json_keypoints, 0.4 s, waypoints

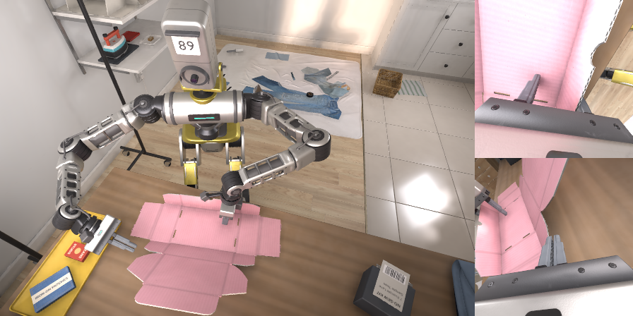R 520 -235 59, 25 76 -60, 86 -45 -23, 3. L 395 70 16, -2 -13 -99, -98 19 0, 53. Base. Camera 834 91 850, -65 3 -76, 5 100 0
{"right": {"points": [490.3, -326.4, 130.4, 510.0, -229.6, 61.3, 529.4, -239.8, 56.2]}, "left": {"points": [397.8, 85.4, 134.5, 359.2, 76.7, 15.4, 431.1, 63.2, 15.6]}, "base": [0.0, 0.0, 0.000]}

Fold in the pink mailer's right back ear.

{"right": {"points": [474.7, -277.0, 115.2, 500.8, -192.6, 33.4, 518.7, -202.2, 31.6]}, "left": {"points": [401.6, 85.8, 117.5, 357.4, 78.3, 0.2, 429.9, 64.5, -2.9]}, "base": [-1.0, 0.0, 0.000]}
